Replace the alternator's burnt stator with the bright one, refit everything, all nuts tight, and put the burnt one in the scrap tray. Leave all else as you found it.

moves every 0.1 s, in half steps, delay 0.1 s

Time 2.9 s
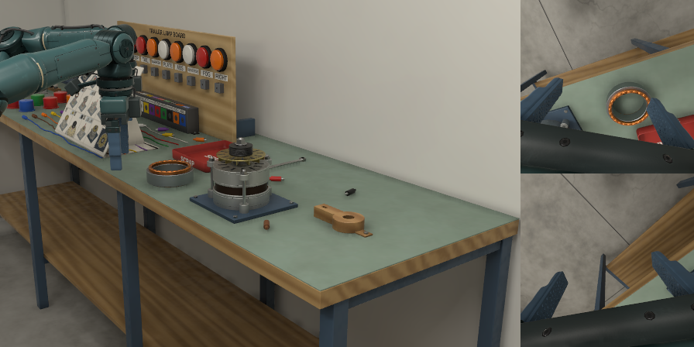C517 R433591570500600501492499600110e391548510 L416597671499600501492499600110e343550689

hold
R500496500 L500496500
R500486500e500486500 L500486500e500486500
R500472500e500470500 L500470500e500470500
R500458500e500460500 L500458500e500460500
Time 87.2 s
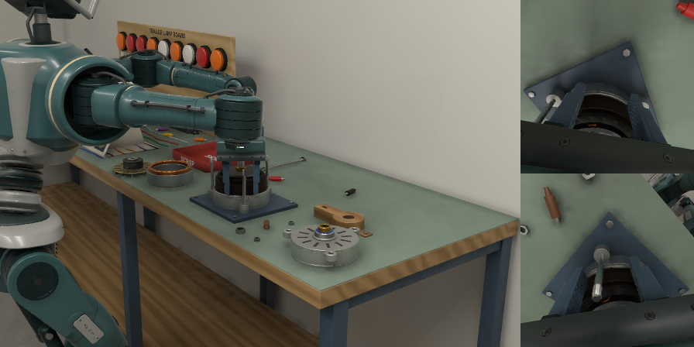C517 R490629629501600500400501498056e492566555 L489629667500600499600500501056e425566704

R502500530e510492529 L499502471
R500500531 L500502469
hold
hold
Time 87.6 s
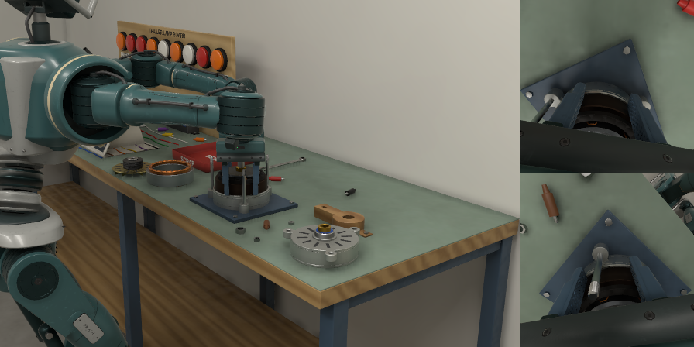C517 R490629630501600497400501498057e493565558 L489629666500600502600500501056e426566702

R500488531 L500490469
R500474531 L500476469
R500456531 L500458469493496499500
R500442531508500498500 L500442469
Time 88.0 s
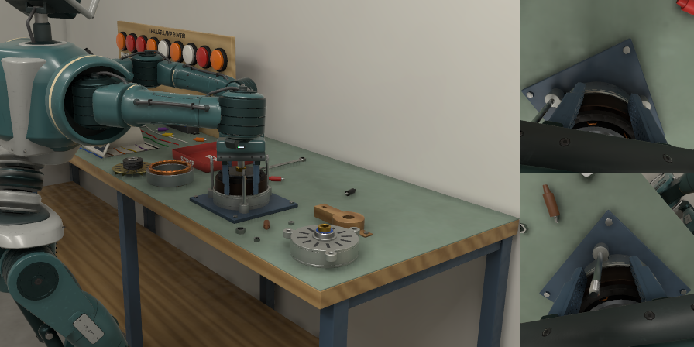C517 R490628630500600496400500498057e493565558 L489629666500600503600500500056e426566703

R499426530 L499426467
R498412528 L498414465
R496400527 L497404463e501448484
R496396527 L495400464
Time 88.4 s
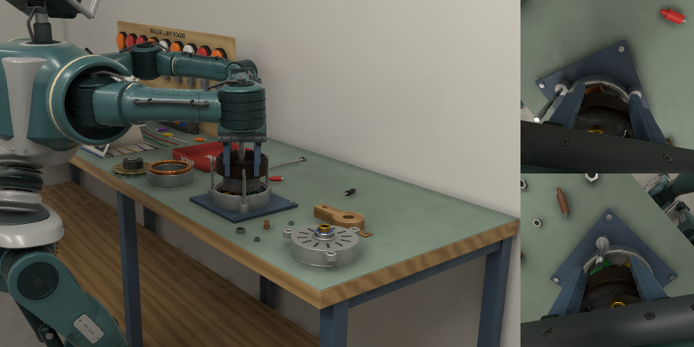C517 R491615631500600496400500498057e493561559 L490615667500600503600500501056e425559703

R497400524 L496402462
R497408524 L496412462
R497424524e501468515 L496428462
R496442522e500472513 L496446462
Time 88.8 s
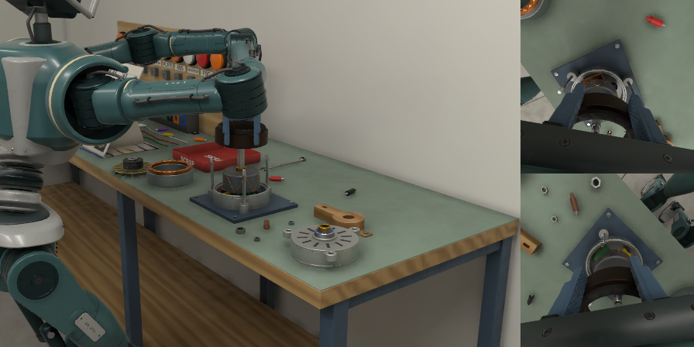C517 R491599631500600496400500498057e493555560 L490599667500600503600500501056e425550701

R496464522 L496468462
hold
R497486524
hold
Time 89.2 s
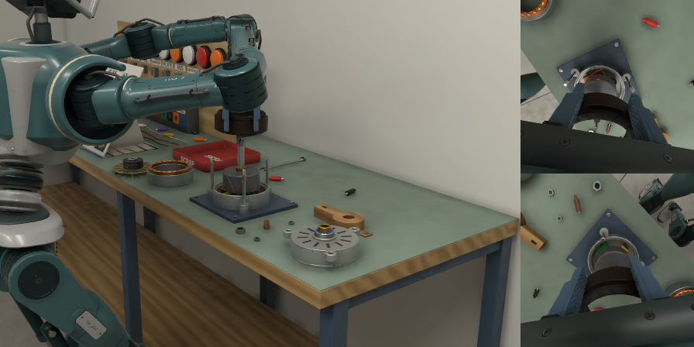C517 R491591631500600496400500498057e492552560 L490591667500600503600499501056e424547700

hold
B500505500
B501513500
B502521500
B502526500
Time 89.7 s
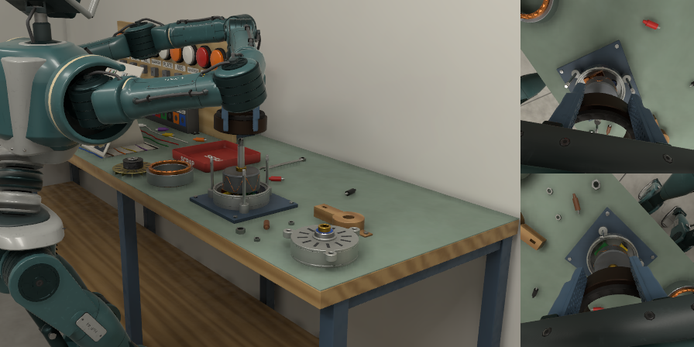C517 R490591632500600496400500498057e491552562 L489591669500600503600500501056e423547702

B502528500
B502526500
B502520500
B501511500
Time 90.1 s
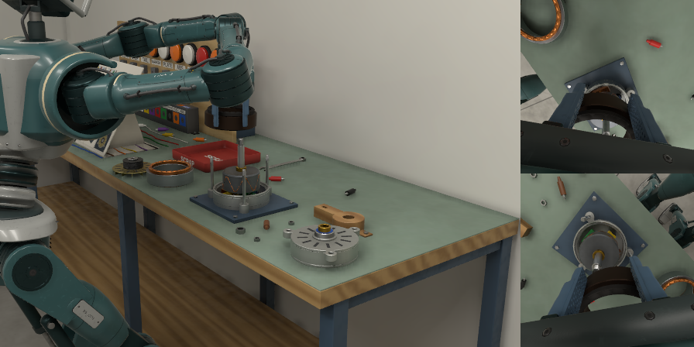C517 R484591642500600496400500498057e485552572 L483591678501600503600499501056e417547712

hold
hold
hold
hold
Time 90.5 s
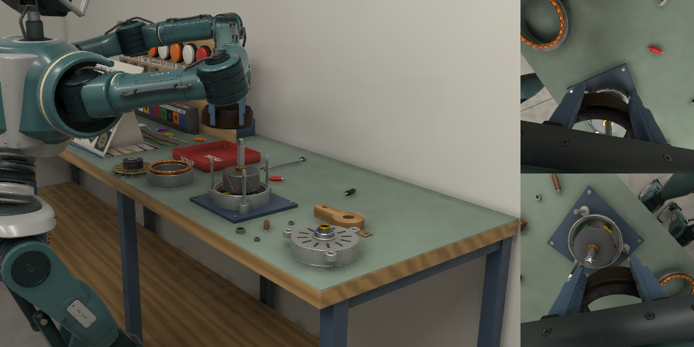C517 R482591645500600496400500498057e484552575 L481591681500600503600499501056e415547714

hold
hold
hold
R492488542 L493490481
R489488562 L489490501
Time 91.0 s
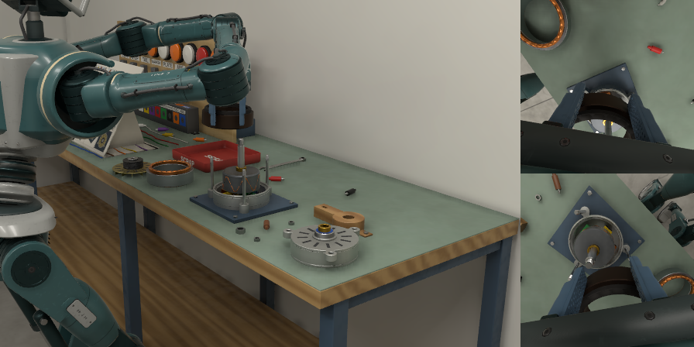C517 R482591645500600496400500498057e484552575 L481591681500600503600499501056e415547714

R485488586 L485492523
R482488601 L482492540
R480488615 L481492555
R477492624 L478494563
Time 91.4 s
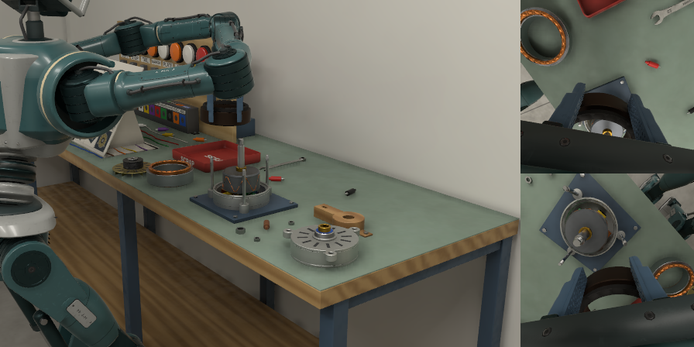C517 R480591657500600496400500497057e486550587 L478591693501600503600499502056e412547724

R477498628e498484611 L477500565e469502554
R476502626e490486608 L479504564e469502549
R478506625e484494606 L481508564
R479514623e479502605 L480516562
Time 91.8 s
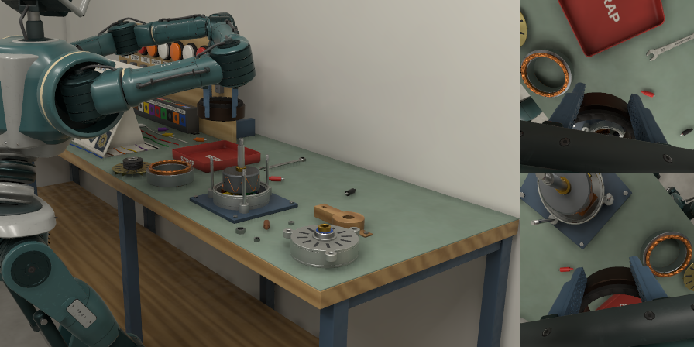C517 R476593679500600495400500497057e486548608 L474593715500600502600500502056e404549738

R479520623 L481524559
R479526618 L481528556
R480530615 L482534554
R482536615 L484538553
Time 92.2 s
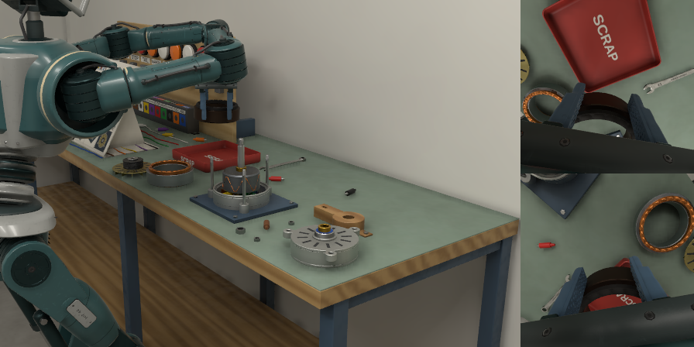C517 R472599698500600495400500496057e481551629 L470599734500600502600500503056e396553747

R483542612 L485544550
R484544606 L487546545e484520517
R487538594 L489540532
R489528580 L491532518
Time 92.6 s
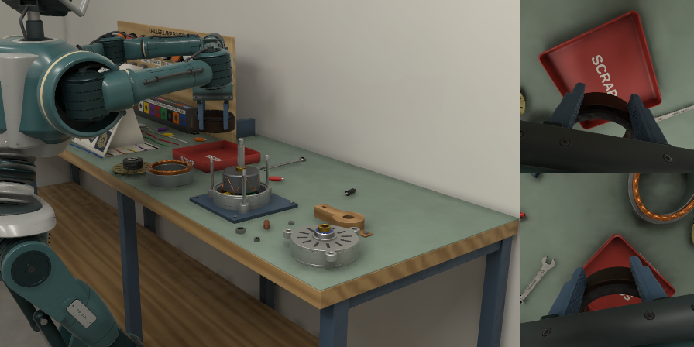C517 R468612719500600495400500496057e472558647 L465612755500600503600500504057e390559753

R492516564 L495522503
R495506552 L499510489
R498496537 L503500474
hold
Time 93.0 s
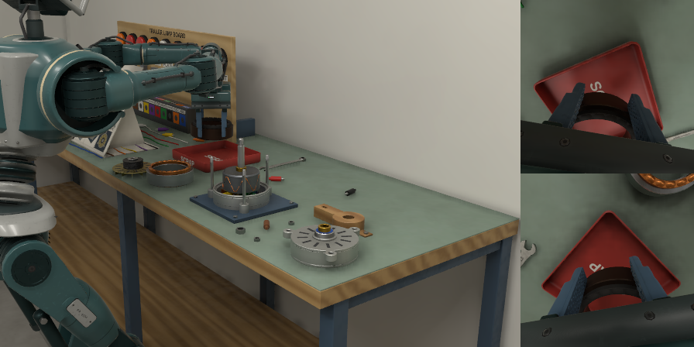C517 R467619729501600495400500495057e463562657 L463619765500600503600500504057e388563755

L504490460
hold
R500488522 L504492460
R504502521 L508506458
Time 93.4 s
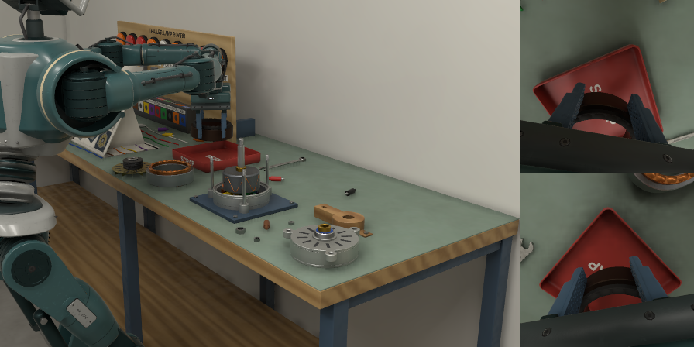C517 R466620730501600496400501495057e463562657 L463619765500600503600499504057e388563755

R507520519 L511526456
R509540518 L513546455
R507552519e492524506 L513558455
R505546520e490520507 L510552457
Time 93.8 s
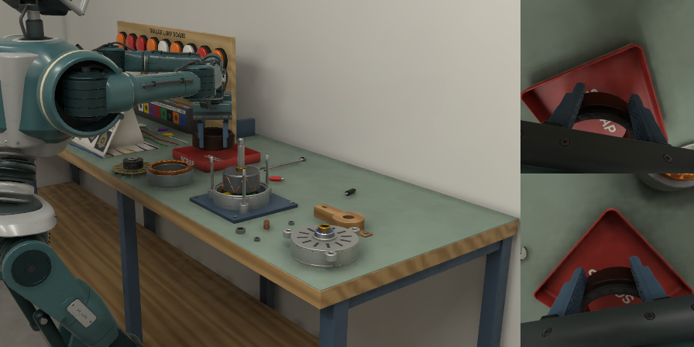C517 R468629729501600496400500495057e463566657 L464628765500600503600500504057e390567754

R502532521 L506538459
R500518522 L506524459
R500510522 L505518457
R502504521
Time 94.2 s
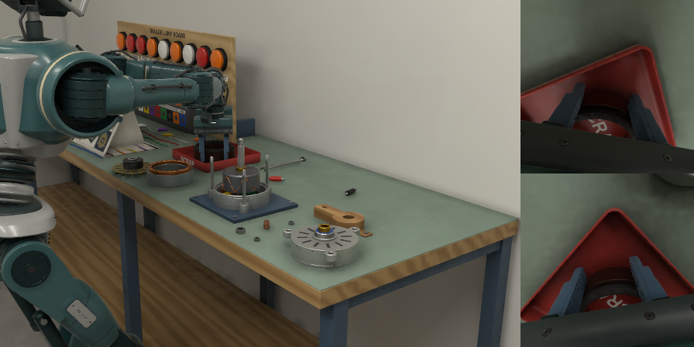C517 R468637729501600496400501495057e462571657 L464637765501600504600499504057e391572753

R502502521 L506508459
hold
hold
R502500508 L504506473
R500494496 L501502488
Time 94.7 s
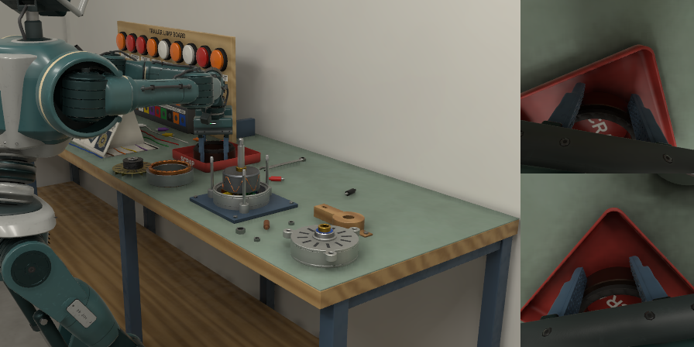C517 R468637729501600497400501495057e462572657 L464637765501600503600498504057e391573753

R501474493 L498494501e504490500
R502448495 L496478511
R498426496 L497446513
R495416494 L496422504
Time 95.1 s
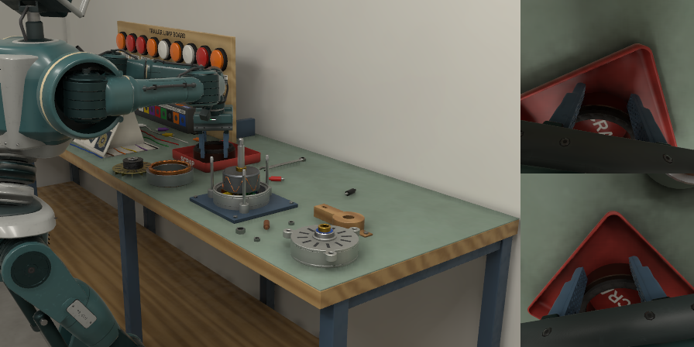C517 R468632728501600499400501498056e466569654 L464635765501600500600499502056e391571753

R484426481e516452483 L491416491
R472442467 L481426480
R455462451 L463444463
R442478438 L448464446
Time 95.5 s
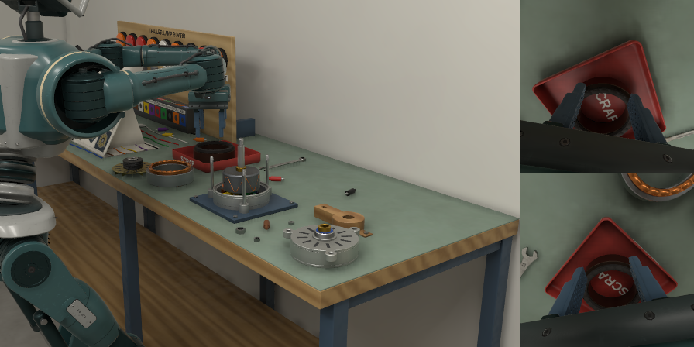C517 R465618725501600500400501498056e470559650 L463620765501600499600499502056e388563755

R434490426 L437482433e440488532
R429498422 L428494424e443490529
R427502422 L425500419500500500500
R427502422e516492470 L425502419
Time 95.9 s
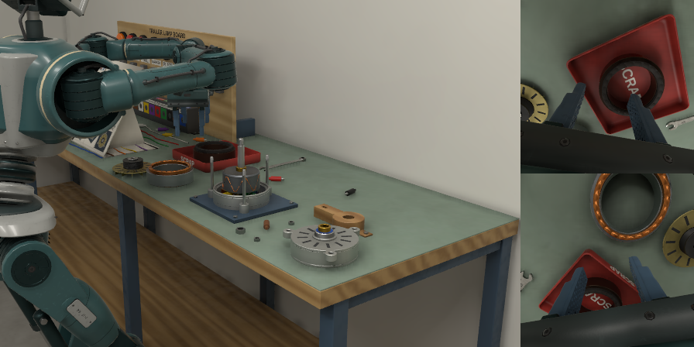C517 R451613709502600500400502498056e477557640 L449613750501600500600499502056e375560762

R431500425e513492473 L426502421
R438500430e507492483 L432502427
R452502448 L450502445
R467502465 L466502463
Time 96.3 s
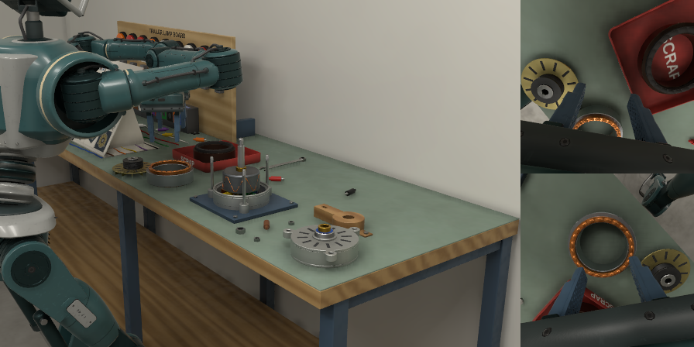C517 R437613695501600500400502498056e480555634 L435613734501600500600499502056e367560766

R485502483 L484504481
L495502494
R500500500498500501500
hold
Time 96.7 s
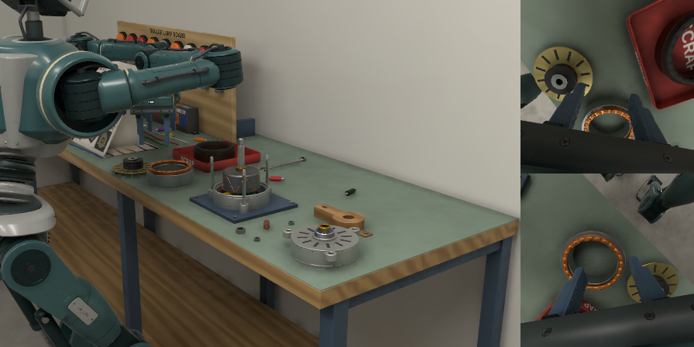C517 R431613688501600500400501498056e480555633 L429614727501600500600499502056e365561766

B500499500
B500495500
B499487500
B498479500
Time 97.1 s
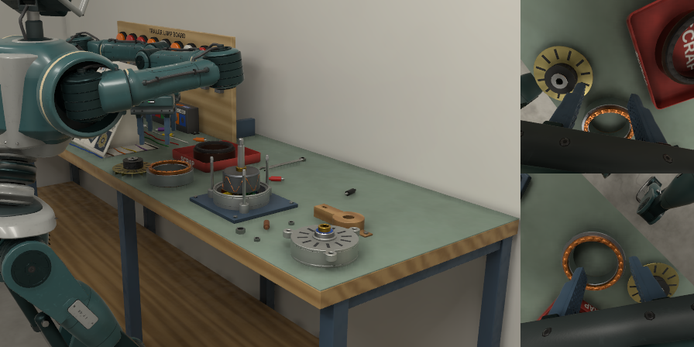C517 R432613688501600499400501498056e481555632 L429614727501600499600499502056e366561765

B498474500
B498473500
B498477500
B499484500
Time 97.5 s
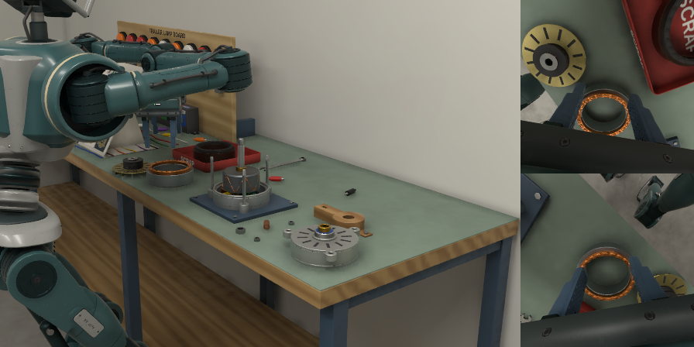C517 R437613679501600499400501498056e486555624 L435614718501600499600499502056e371561757

hold
hold
hold
hold
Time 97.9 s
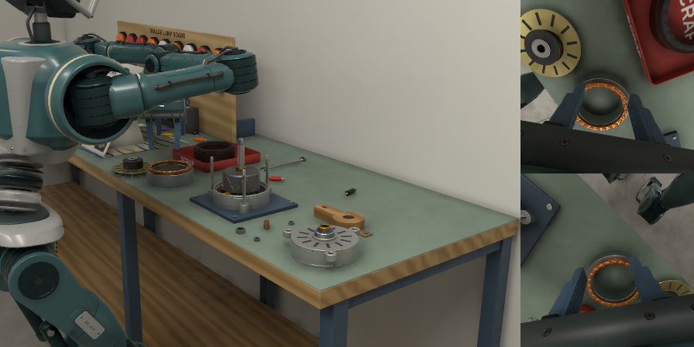C517 R440613675501600499400501498056e488555620 L437614714500600499600500502056e373561753

hold
hold
hold
R503522501 L500522500
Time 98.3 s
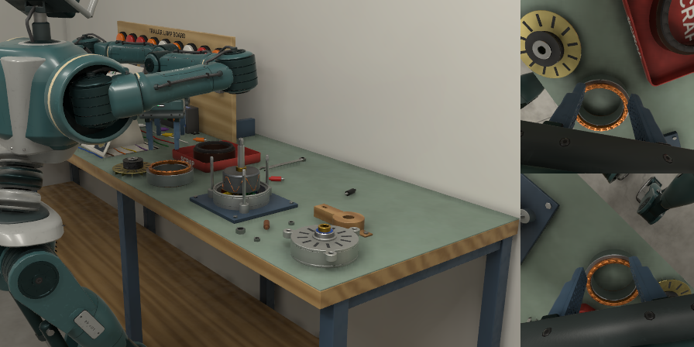C517 R439613676501600499400501498056e488555620 L437614715501600499600499502056e373561753

R504546503 L502546499
R507572505 L504574500
R507588505 L504588500
R504586504 L504586498
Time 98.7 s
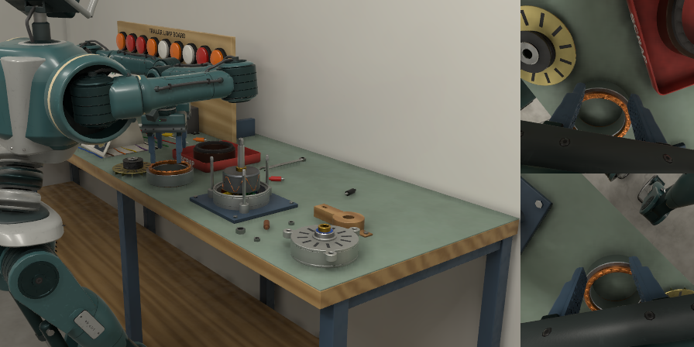C517 R440625676501600499400501498056e489560621 L437626715500600499600500502056e374565753

R502570504 L503570496
R501542511 L501542488
R499518521 L499518480
R499504525 L498506474e512500496
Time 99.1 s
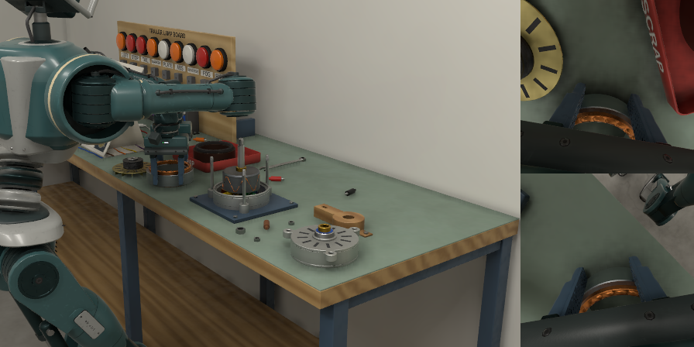C517 R441638678501600499400501498056e488569622 L438638713500600500600500502056e375573752

R502502530 L500504469e515498495
R503500532 L499504467496502500500e513500495
hold
hold
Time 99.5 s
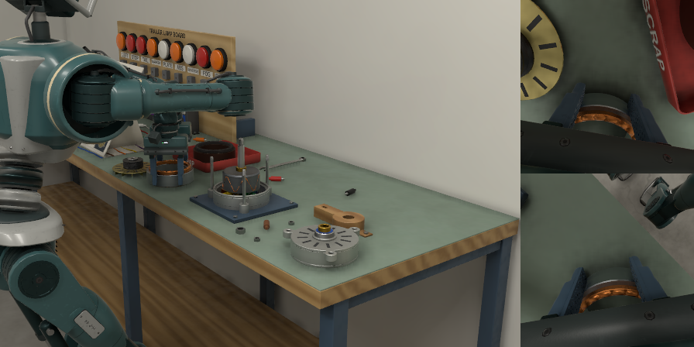C517 R440638678501600496400501497057e487569624 L438638713501600503600499503056e376572752

hold
R503488532 L501490466
R503474532e496482509 L499478467
R503456532e497470508 L501458466
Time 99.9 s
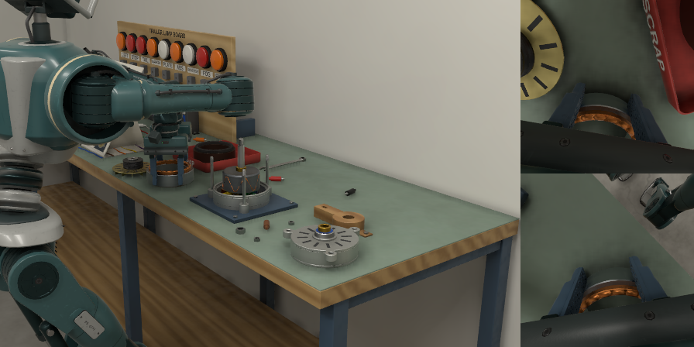C517 R441638678501600495400501497057e487569624 L438638713500600503600500503056e376572752

R499438530 L498444465
R499418530 L497428463
R502402530 L500412464
R505398527 L503406461
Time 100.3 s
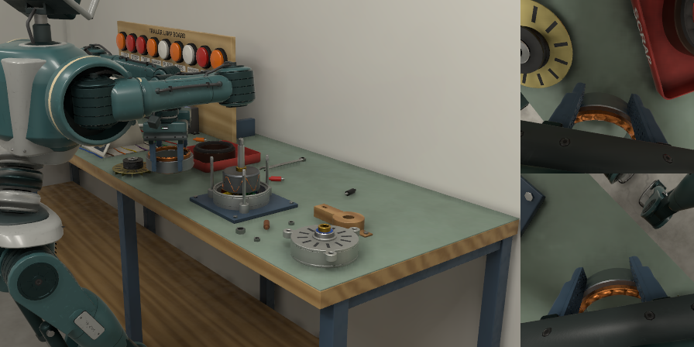C517 R441627679501600495400501497057e487563624 L438626713500600503600500503056e376567752

R509400522 L505410457e520454490
R514408515e502452486 L513418451
R521416510e506456477 L519424445
R529426503e509462469 L527434437
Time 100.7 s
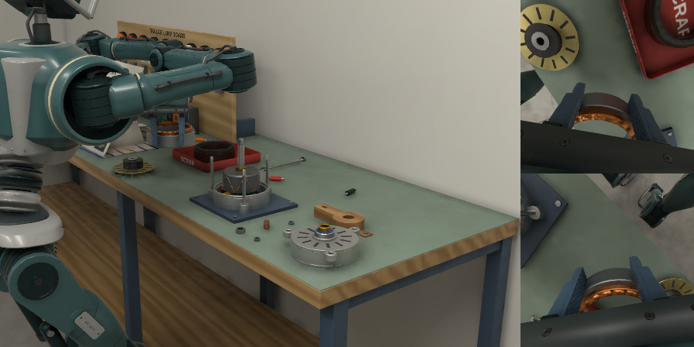C517 R443609676501600495400501497057e488554621 L440608711500600503600500503057e378558751

R536434495 L535442431
R543442487 L542450423
R550450479 L549456415
R560456472 L558462406
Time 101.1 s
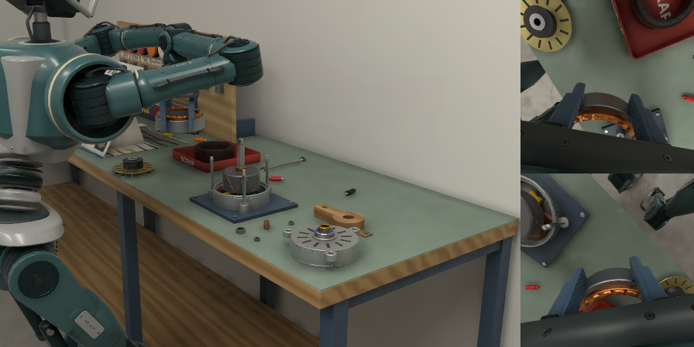C517 R451599669501600495400501497057e491549611 L448598704500600503600500503057e387552746

R567458464 L566466400
R570464460 L570470395
R571468458 L569474393
R570474458e501500417 L569478393
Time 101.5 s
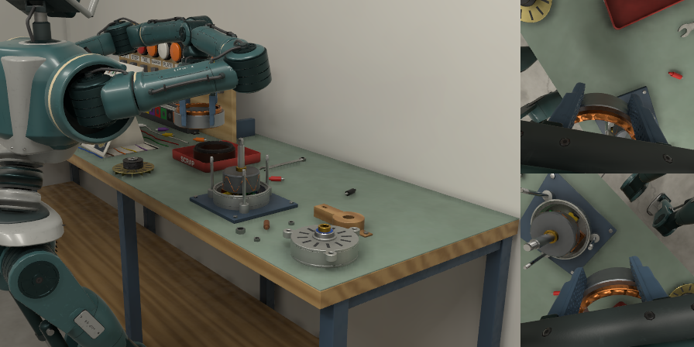C517 R465593655501600495400501497057e495549593 L463593691499600503600501503057e403548735

R570478458 L571480392
R571480458 L568484392492504497500
R567482460 L565486393e554488399
R555486468 L554488403
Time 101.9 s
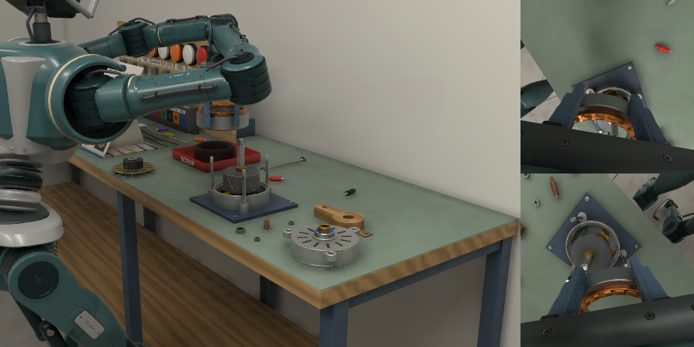C517 R481591641501600495400500497057e494551574 L479591677499600503600501503057e417547717

R546486479 L542488414
R532486493 L531488428
R521488503 L520490438
R508488512 L507490447
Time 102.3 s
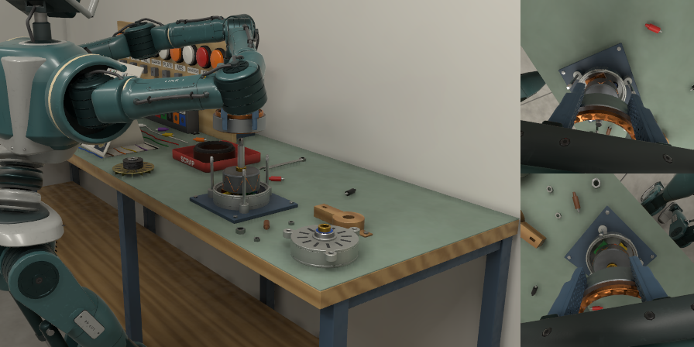C517 R490590632501600496400500497057e492554563 L488591669499600503600501503057e423547701

L498490456490504498500
hold
hold
hold
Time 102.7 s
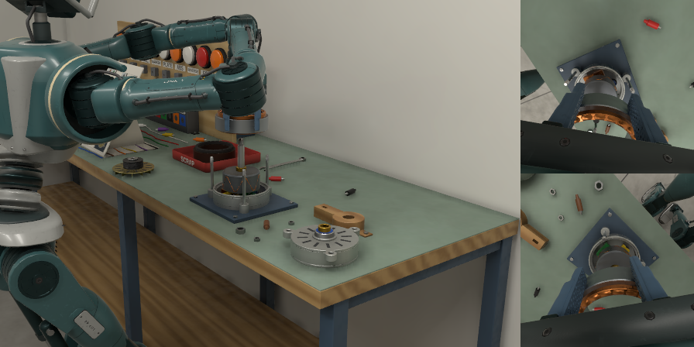C517 R491590631500600495400500497057e492554561 L490590667500600503600500503057e424547699

R496506522 L494510458
R495528521 L494530456
R496552520 L493554454
R495566521 L493566454
R495570521e501520497 L494570456e503532501
